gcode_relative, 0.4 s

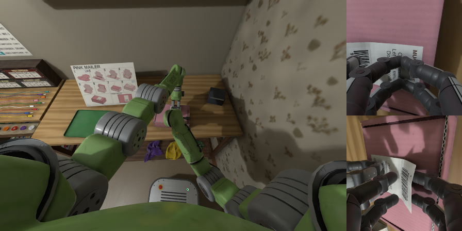R 529 25 99, 57 0 -82, -82 0 -57, 16, tips 19 -16 146, 18 16 146, -18 16 146, -18 -16 146. L 607 23 85, -25 0 -97, 97 -1 -25, 0, tips 19 1 144, 18 -8 146, -18 -7 146, -18 2 144. Base. Camera 100 5 776, 54 4 -84, 7 -100 0

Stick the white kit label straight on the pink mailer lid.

T1 G91 G1 X-11.8 Y-0.2 Z-2.2 A0.2 B3.6 C0.0 S15.4
T1 M100 (index) 0.0 -0.7 0.9
T2 G91 G1 X0.5 Y0.3 Z-0.3
